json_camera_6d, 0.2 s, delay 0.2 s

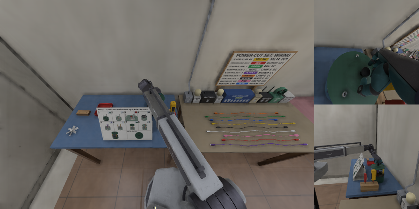R -18 -73 943, 0 64 77, 74 -51 43, 21, tips 16 20 106, 17 76 105, 6 36 87, -9 32 78, -18 32 70. Base. Camera 893, 0 -64 -77
{"arm": {"position": [-0.018, -0.073, 0.943], "rotation": [-0.671, -0.569, 0.476, 0.742, -0.514, 0.431], "gripper": 0.021, "thumb": [0.016, 0.020, 0.106], "index": [0.017, 0.076, 0.105], "middle": [0.006, 0.036, 0.087], "ring": [-0.009, 0.032, 0.078], "little": [-0.018, 0.032, 0.070]}, "base": [0.000, 0.000, 0.000]}

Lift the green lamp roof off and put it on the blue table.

{"arm": {"position": [-0.018, -0.067, 0.950], "rotation": [-0.671, -0.570, 0.475, 0.742, -0.514, 0.431], "gripper": 0.016, "thumb": [0.017, 0.024, 0.104], "index": [0.018, 0.071, 0.105], "middle": [0.006, 0.036, 0.086], "ring": [-0.009, 0.032, 0.078], "little": [-0.018, 0.032, 0.072]}, "base": [0.000, 0.000, 0.000]}
